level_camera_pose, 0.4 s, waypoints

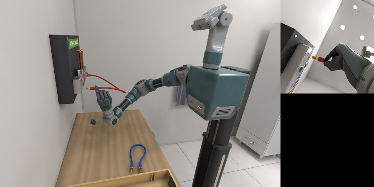R -228 272 791, -42 -83 38, 21 -49 -84, 0, tips 14 40 124, 17 52 126, 7 45 63, -10 44 55, -22 42 50. Base. Camera 635, 2 34 94, 100 -6 0
R443568448458417538521451416000t500500500i500500500m500500500r500500500l500500500 B500500500

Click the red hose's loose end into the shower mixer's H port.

R441566447462416538524451416000t505530485i507467481m500501499
